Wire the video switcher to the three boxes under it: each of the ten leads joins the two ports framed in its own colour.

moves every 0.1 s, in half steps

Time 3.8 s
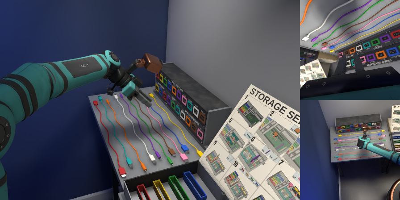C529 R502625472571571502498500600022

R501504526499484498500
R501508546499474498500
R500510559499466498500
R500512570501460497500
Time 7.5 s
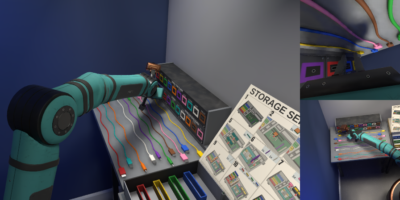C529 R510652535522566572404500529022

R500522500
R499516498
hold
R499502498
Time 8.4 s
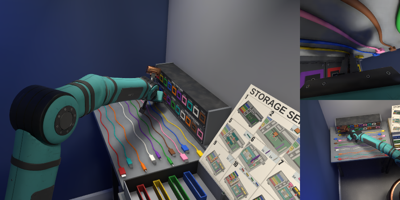C529 R510656535522566572404500529003

hold
R497494497
R489488496
R481482491
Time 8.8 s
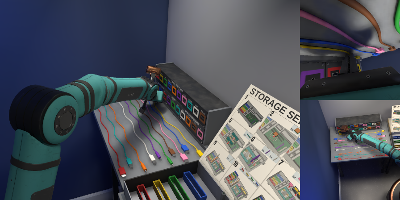C529 R510656535522566572404500529002

R469480485
R459484481
R451490478
R451496478
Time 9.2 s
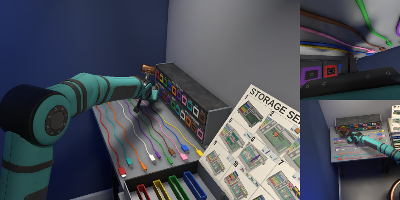C529 R503653532522565572404500529003

R457502482
R468504488
hold
hold
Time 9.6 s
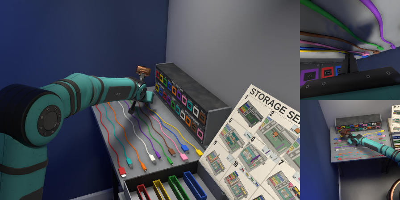C529 R498654530522566572404500529002

hold
hold
hold
hold
hold
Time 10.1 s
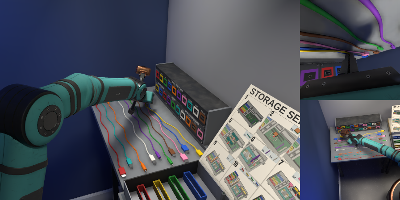C529 R498654530522566572404500529002

R499482498500500500523
R499466503
R499452513498500501500
R500446529496500502500
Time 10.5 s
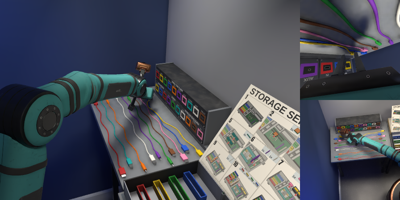C529 R498649531522566572404500529025

R499448542493500503500
R501452548493500503500
R505466546493500503500
R510484542
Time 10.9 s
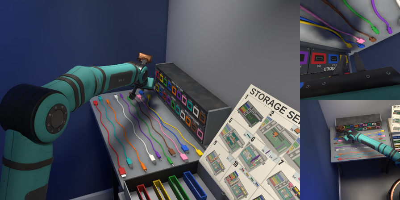C529 R499642539520570568404499529025

R516506537
R521524532
R523534527500500500500
R521534522
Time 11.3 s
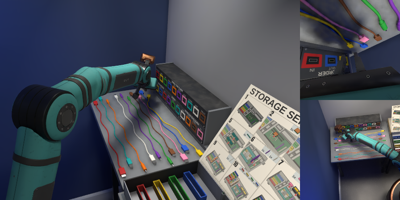C529 R502647545520570568404499529025

R515522513
hold
hold
hold
hold
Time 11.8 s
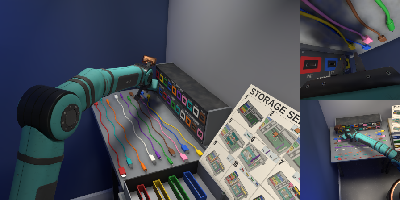C529 R504649547520570568404499529025

R498500501500496500500
R496502502500492500500
R496504502500490500500
R495504502500488500500
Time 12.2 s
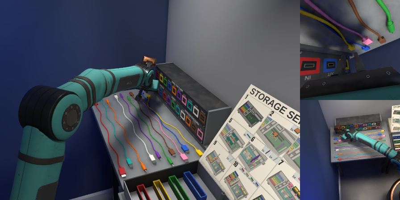C529 R504650547517570569403499525025

R494506505499484498500
R492510506499482498500
R492512506500480500500
R494514505500482500500
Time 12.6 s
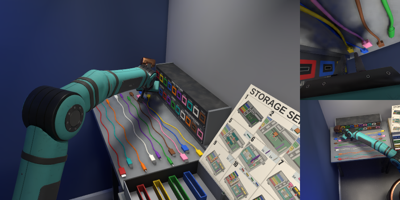C529 R503652548510571570401500515025

R495516504500486500500
R499520503500490500500
R500520500
R501518497
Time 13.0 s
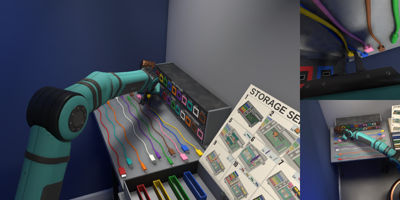C529 R502656549506571570400500509025

hold
hold
hold
R499500498498500501474
hold
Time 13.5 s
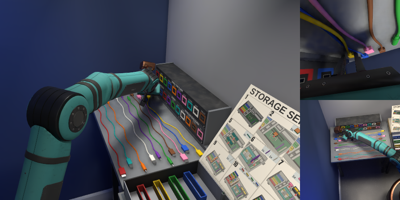C529 R503656549506571571400500509020

hold
hold
R497492499500504500500
R492476497500510500500
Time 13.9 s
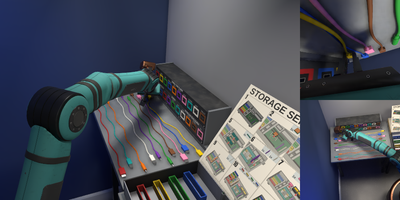C529 R503656549507571570401500510016

R486456493500518500500
R481436491500526500500
R478434490499534498500
R478442490499540498500
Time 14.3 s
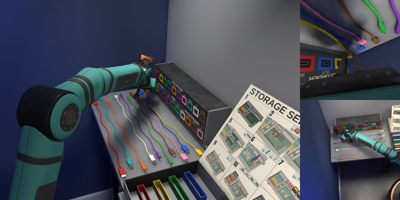C529 R500647547518571568403500526016

R482456493499544498500
R484466494500544500500
R486472493502546499500
R486478493502546499500
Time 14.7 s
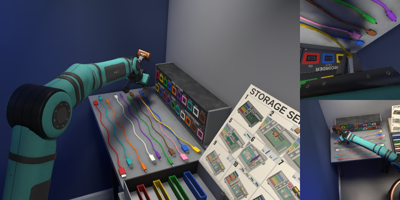C529 R497642546535571561413500550016

R489482494501546497500
R489486494499546498500
R491488495500546500500
R489488496500544500500
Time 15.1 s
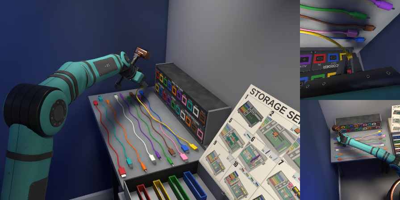C529 R495640546550571549430500571016

R493490494502540499500
R493496494499536498500
R496496495499530498500
R497496497500524500500
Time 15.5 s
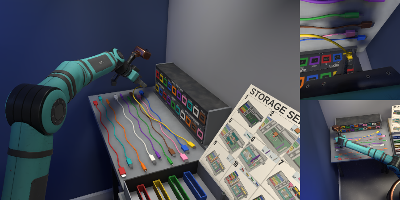C529 R494639545560571538446500584016

R499498498500520500500
R499498498500520500500
R504506500500520500500
R512514503500524500500
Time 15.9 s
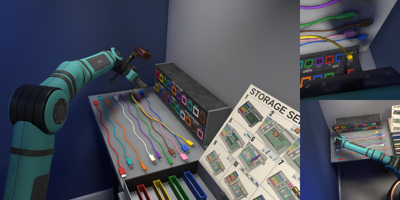C529 R494640546563571531457500590016

R530522508500522500500
R546532515
R554528518
R549516516
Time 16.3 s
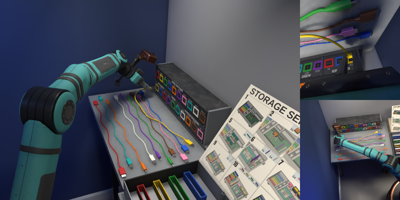C529 R502645548566571525464500593016

R534504511
R518496505
hold
hold
hold
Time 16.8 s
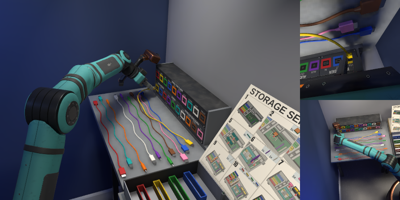C529 R505645550566571525464500593016

hold
hold
R501498497
hold
hold
R501496497
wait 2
R502496499
R504496500
R510496502
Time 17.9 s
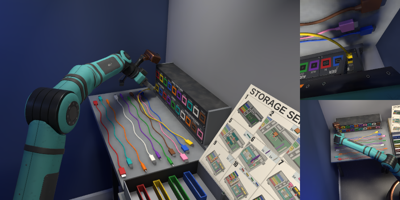C529 R506645550566571525464500593016

R510496502
R512496503
R510498502
R512498503
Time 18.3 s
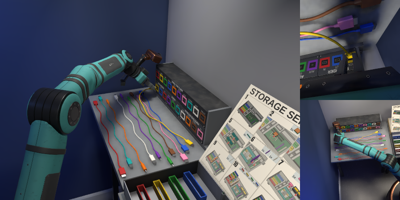C529 R507645550566571525464500593016

R515498504
R516498506
R518498505
R520500506
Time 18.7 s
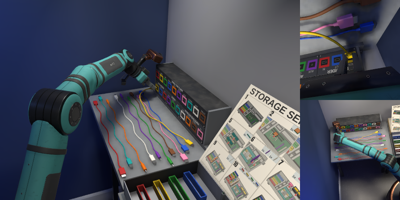C529 R508645550565572524464501593016

R523500507
R523500507
R524498509
R502498499502500499500
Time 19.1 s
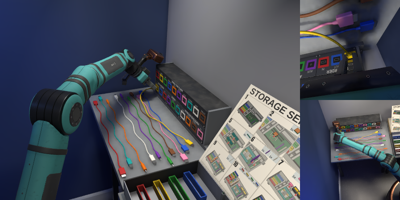C529 R509645551565572524464501593016

hold
R502498499503500497500
hold
hold
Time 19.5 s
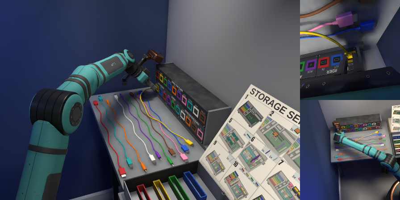C529 R509645551565572525464500593016

hold
R505498498503500497511
R503498497
R500498496
R493496494
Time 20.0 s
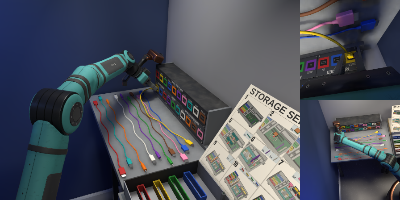C529 R509645551566571525464500593027

R486484493
R479474492
R472460486
R471454478500502500500
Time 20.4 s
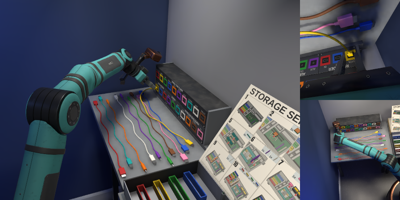C529 R506642550566570526464500593027

R478458466500508500500
R490466452501514502500
R507476431503522501500
R521486410505530502500
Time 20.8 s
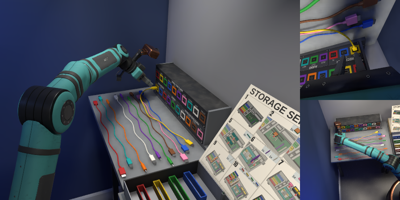C529 R504636542567571521471499596027

R533494391505538502500
R540498379505544502500
R543500376504546500500
R542500374506546499500
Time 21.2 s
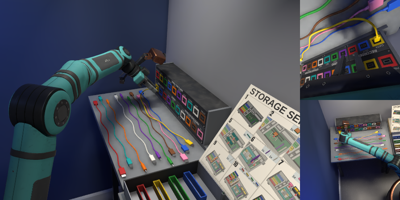C529 R510636523570571507494495600027

R543500371506546499500
R543500371506548499500
R543502369504548498500
R541502372504548498500
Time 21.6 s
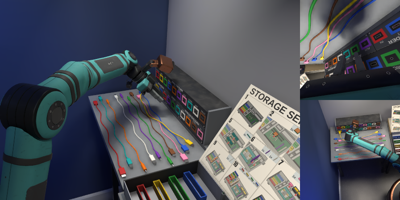C529 R517636501570571491521491597027

R541500372505546498500
R541500372505546498500
R541502372505548498500
R541502372504548498500
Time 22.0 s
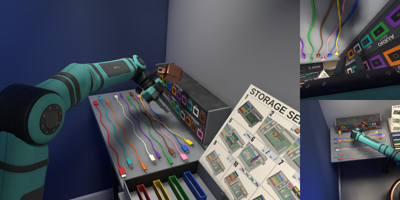C529 R525637480567570475547487588027

R540504375503548497500
R540506379503546497500
R541512394503544497500
R538520413503538497500
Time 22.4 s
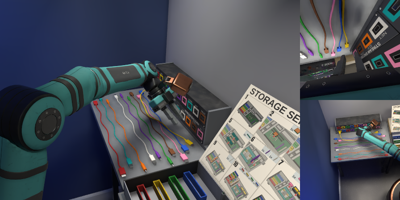C529 R531638462560570461566484574027

R537528440501532497500
R531534462499526498500
R530538478500522500500
R526536489500518500500
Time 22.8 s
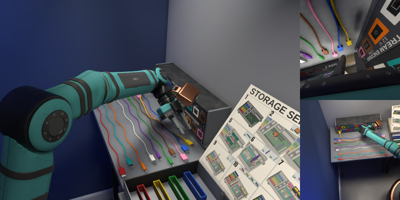C529 R538644451552570451579483559027

R516526493500512500500
R507512497
hold
hold
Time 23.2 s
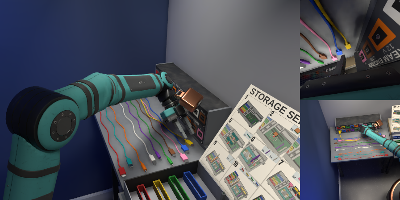C529 R541648450549570448582483554027

hold
hold
hold
R494496501
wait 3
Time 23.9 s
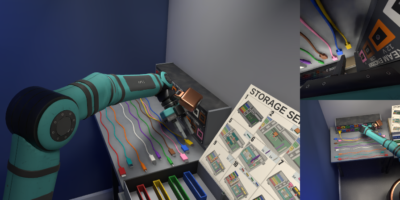C529 R540648451549570448582483554027

hold
R500500500500498500500
R500504500500494500500
R503510501500488500500
R504514500500484500500
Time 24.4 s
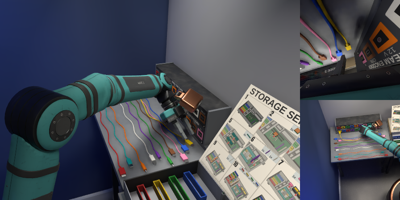C529 R541649451551570450580483558027

R504520500500484500500
R504524500500486500500
R502524499502490499500
R497522499500496500500
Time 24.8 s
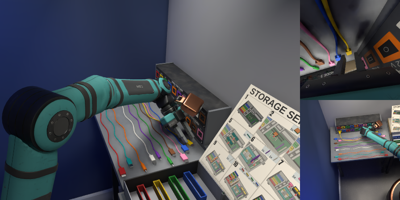C529 R542654451555570454575483564027

R489514496497510503500
R484508494494520507500
R485504496494520507500
hold
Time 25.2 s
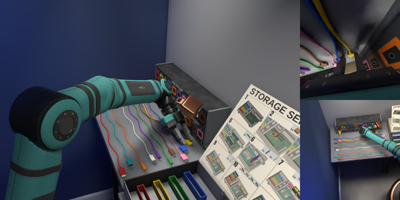C529 R540656451548570447581487557026

hold
hold
hold
R497498499500500500474
hold
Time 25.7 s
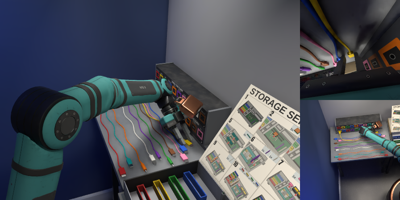C529 R540656451547570447582488556020

hold
hold
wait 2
R494482496499494503500
R489466496496488506500
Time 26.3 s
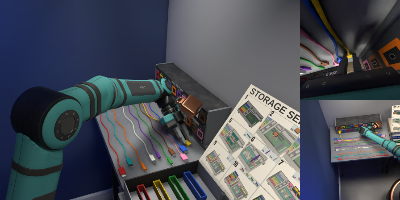C529 R539655450548570447581489558016

R482446495493480510500
R478436499491474510500
R472432517491468509500
R464434538494462507500
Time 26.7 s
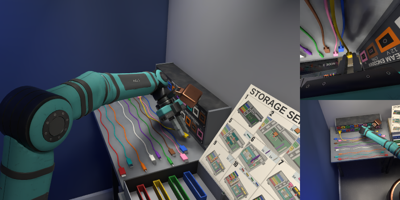C529 R536644452552570451571497570016

R457440565495458504500
R449448586496456502500
R445454603498454501500
R442460616500452500500
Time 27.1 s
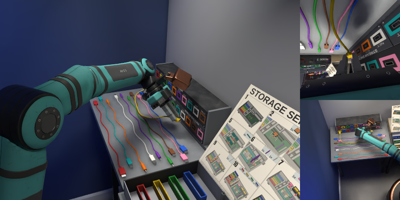C529 R527636467562570465550500587016

R442464620502452499500
R441464623504452498500
R441466623504452500500
R441464623504452500500
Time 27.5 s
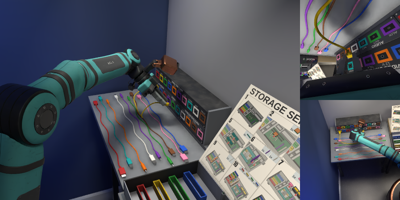C529 R517630488569571484524499597016

R441466623503452501500
R441464623502452499500
R441464623504452498500
R443466622504452500500
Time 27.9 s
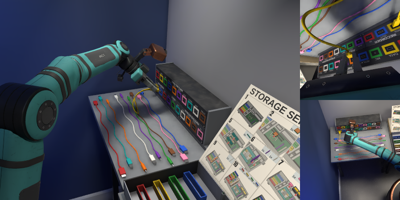C529 R507625509571570504496498600016

R445468618504454500500
R450470610503456501500
R461478594503464501500
R476488579503470501500
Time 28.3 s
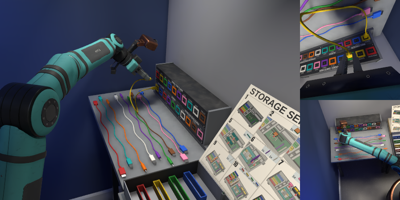C529 R499620528567571522472498596016

R496504559503480501500
R514516542502486499500
R534528531
R547528523
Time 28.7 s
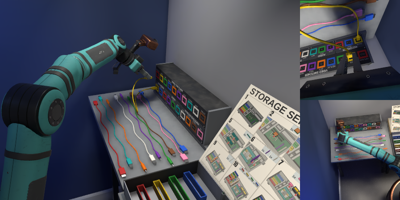C529 R501623535566570527464497593016

R549522517
R544512515
R528502509
hold
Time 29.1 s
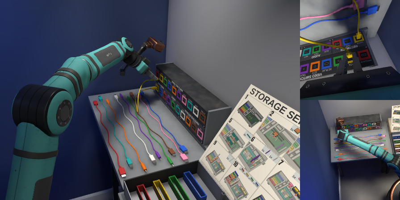C529 R509626538565570528464497593016

hold
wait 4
R500496496
hold
hold
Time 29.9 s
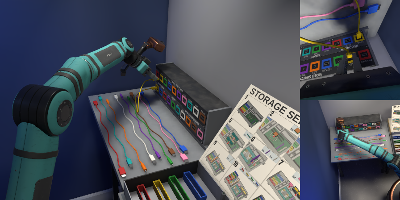C529 R509626538566570528464497593016

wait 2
R502498499501500502500
R505498502
R510498502
R510498502
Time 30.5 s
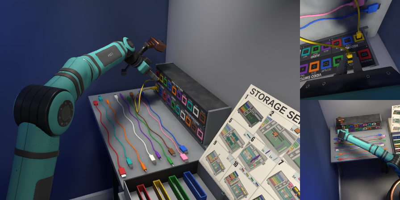C529 R510626538565571528464496593016

R510498502
R510496502
R512496503
R515496504500500500500
